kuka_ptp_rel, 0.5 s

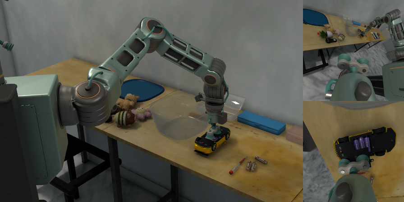R joints 111 26 -61 88 -52 -21 106, 366 -654 79, -3 2 -100, 73 -68 -3, 0. L joints 130 36 49 91 -3 -55 124, 571 89 404, -9 -84 -53, -93 -12 35, 40. Torso joints 636. Camera -1006 -375 901, 90 -3 -44, -6 -100 -5

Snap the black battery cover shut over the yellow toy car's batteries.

R: PTP_REL {A1 -2.81, A2 -0.18, A3 3.08, A4 -4.27, A5 0.63, A6 -0.38, A7 4.28}
L: PTP_REL {A1 -0.05, A2 0.04, A3 -0.03, A4 -0.04, A5 -0.02, A6 -0.04, A7 -0.04}
